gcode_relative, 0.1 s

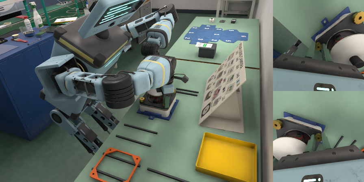R 466 -65 83, 0 0 -100, 46 -89 0, 22. L 352 68 83, 0 0 -100, 55 -84 0, 22. Base. Camera 668 -869 700, -33 77 -55, 93 35 -7

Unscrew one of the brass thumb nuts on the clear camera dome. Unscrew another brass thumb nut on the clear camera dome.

T1 G91 G1 X0.6 Y0.0 Z0.2 A0.2 B-0.1 C4.7 S32.2
T2 G91 G1 X0.0 Y0.0 Z0.0 A0.0 B0.0 C4.5 S37.7
